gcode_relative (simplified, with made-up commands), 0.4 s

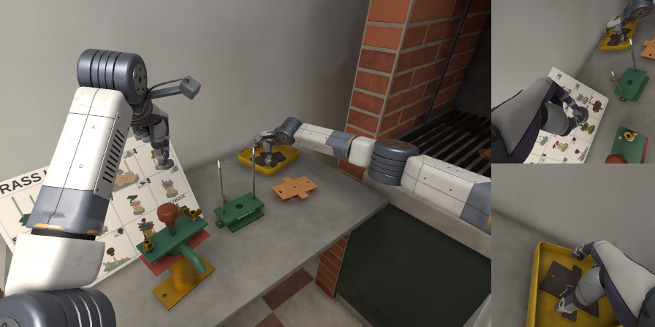R 860 -304 40, 25 0 -97, 94 -24 24, 92, tips 15 -7 124, 23 100 126, 6 101 126, -10 40 65, -22 39 59. L 657 137 298, 0 0 -100, -86 51 0, 2, tips 14 -35 124, 17 -58 126, 6 -45 62, -10 -43 55, -22 -42 51. Base. Camera 156 277 592, 68 -48 -55, -59 -81 -3

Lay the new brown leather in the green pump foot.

T1 G91 G1 X-13.2 Y4.2 Z51.5 A0.5 B0.9 C0.5 S92.3
T2 G91 G1 X0.0 Y0.0 Z0.0 A0.0 B0.0 C0.0 S0.1
T2 M100 (thumb) 1.6 0.3 0.9
